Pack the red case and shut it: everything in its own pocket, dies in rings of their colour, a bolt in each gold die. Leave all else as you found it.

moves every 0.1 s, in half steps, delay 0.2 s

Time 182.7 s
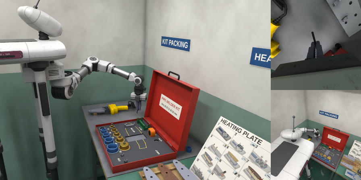C518 R508659609500600500595500468005e425575630

R442494443500540502500e464492506
R450496435500540502500e478502505
R461498428500540502500e489522511
R471498424498540502500e504526508
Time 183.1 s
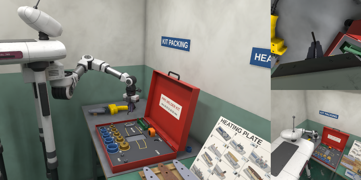C518 R495658599500600501582500442005e415572632

R483496419498540502500e524514499
R493496416500540500500e538502492
R499496416500540500500
R501496418500540500500
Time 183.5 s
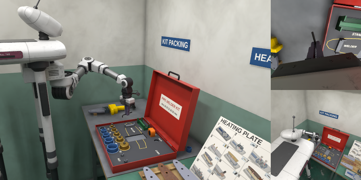C518 R489657583500600500562500421005e416576633

R501496418500540500500
R503496418500540500500
R503496416500540500500
R501496416500540500500
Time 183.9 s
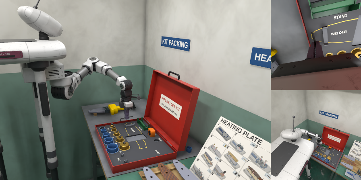C518 R489656566500600501536500407005e426575630

R501496418498540500500
R501496418498540502500
R501496416500540500500
R503496416500540500500
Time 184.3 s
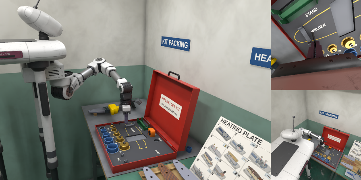C518 R489655549500600500508500400005e439576623

R503494416500540500500
R501496418500540500500
R501496418500540500500
R501496418498540500500
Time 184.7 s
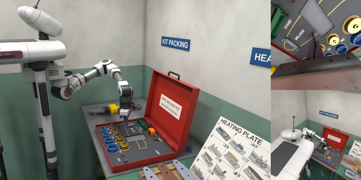C518 R489654531500600501479501402005e452576614

R501496416498540500500
R501496416500540500500
R501496416500540500500
R501496418500540500500
